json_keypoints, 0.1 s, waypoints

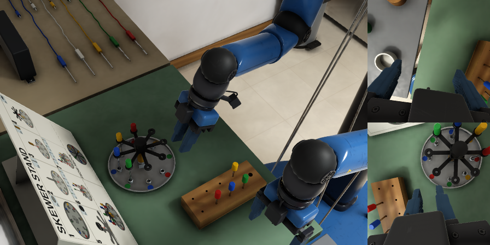R 578 -135 130, 37 -4 -93, -9 -100 0, 26. L 563 160 131, 17 0 -99, 0 -100 0, 94. Base. Camera 970 361 954, -40 -50 -77, -80 59 3
{"right": {"points": [533.5, -130.8, 241.4, 580.4, -111.9, 130.1, 576.1, -158.2, 130.2]}, "left": {"points": [542.6, 159.9, 249.3, 563.0, 103.2, 130.9, 563.0, 217.2, 131.2]}, "base": [0.0, 0.0, 0.000]}

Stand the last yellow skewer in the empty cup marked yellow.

{"right": {"points": [489.4, -72.2, 238.4, 535.6, -52.7, 126.9, 531.8, -99.0, 126.9]}, "left": {"points": [542.2, 159.5, 248.8, 562.6, 102.7, 130.5, 562.6, 216.7, 130.6]}, "base": [0.3, -0.5, 0.000]}
